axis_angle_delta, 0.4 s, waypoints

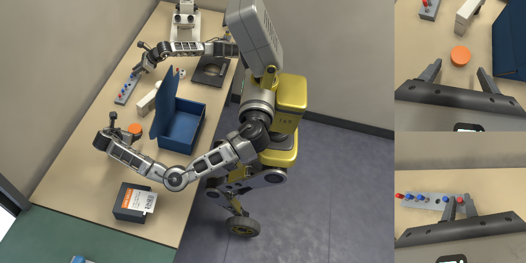R 643 -214 49, 73 14 -67, 19 -98 0, 21. L 542 169 70, -9 -70 -71, -99 12 0, 84. Base. Camera 145 850 1112, 9 -58 -81, -98 -20 3

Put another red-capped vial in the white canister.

right position: -0.1 0.1 0.0; gripper: 0.9
left position: 0.0 0.0 0.0
base: 0.0 0.0 0.0
